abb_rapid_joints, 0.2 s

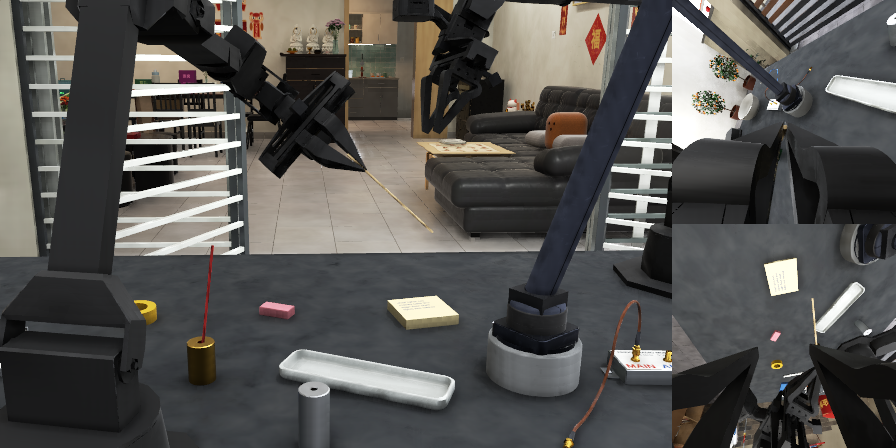R joints 68 1 86 4 67 4, 219 -45 1062, 10 44 -89, -89 44 11, 46. L joints 46 22 81 55 104 9, 216 82 1018, -82 -29 -49, 21 65 -73, 2. Camera -406 568 1141, 78 -57 -24, -59 -81 0
T_ROB_R: MoveAbsJ [67.7,0.9,85.8,4.4,67.0,4.5], vmax, fine, tool0;
T_ROB_R: g_MoveTo 46.0;
T_ROB_L: MoveAbsJ [45.5,22.0,80.6,54.7,104.4,9.1], vmax, fine, tool0;
T_ROB_L: g_MoveTo 1.5;

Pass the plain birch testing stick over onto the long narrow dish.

T_ROB_R: MoveAbsJ [70.5,5.7,82.1,3.9,64.7,3.8], vmax, fine, tool0;
T_ROB_R: g_MoveTo 46.1;
T_ROB_L: MoveAbsJ [44.7,26.1,76.4,57.5,105.2,7.2], vmax, fine, tool0;
T_ROB_L: g_MoveTo 0.0;
